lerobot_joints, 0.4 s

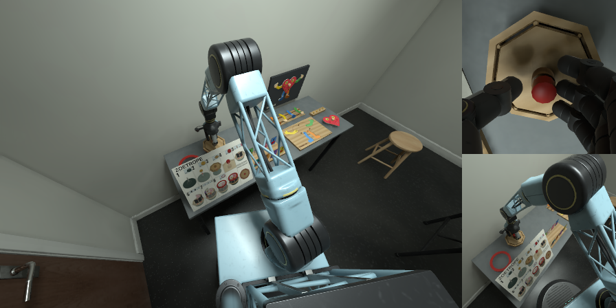R joints -18 47 -1 95 0 39 6, 735 214 111, -1 -1 -100, 98 21 -1, 38, tips 0 -31 176, 30 29 178, 0 30 179, -30 29 178. Torso joints 555. Camera 13 193 917, 59 -8 -81, -14 -99 0
{"j1.pos": -18.4, "j2.pos": 46.8, "j3.pos": -0.9, "j4.pos": 95.2, "j5.pos": 0.3, "j6.pos": 38.6, "j7.pos": 5.6, "grip.pos": 25, "thumb_x.pos": 0.0, "thumb_y.pos": -31.4, "thumb_z.pos": 175.5, "index_x.pos": 30.3, "index_y.pos": 28.8, "index_z.pos": 178.4, "middle_x.pos": 0.0, "middle_y.pos": 30.2, "middle_z.pos": 178.7, "ring_x.pos": -30.3, "ring_y.pos": 28.9, "ring_z.pos": 178.4, "t1.pos": 554.9}

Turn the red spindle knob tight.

{"j1.pos": -9.8, "j2.pos": 47.2, "j3.pos": 11.0, "j4.pos": 95.9, "j5.pos": -14.6, "j6.pos": 38.4, "j7.pos": -33.3, "grip.pos": 24, "thumb_x.pos": 0.0, "thumb_y.pos": -31.9, "thumb_z.pos": 175.6, "index_x.pos": 30.3, "index_y.pos": 27.9, "index_z.pos": 177.6, "middle_x.pos": 0.0, "middle_y.pos": 27.2, "middle_z.pos": 177.7, "ring_x.pos": -30.3, "ring_y.pos": 28.8, "ring_z.pos": 178.4, "t1.pos": 554.9}
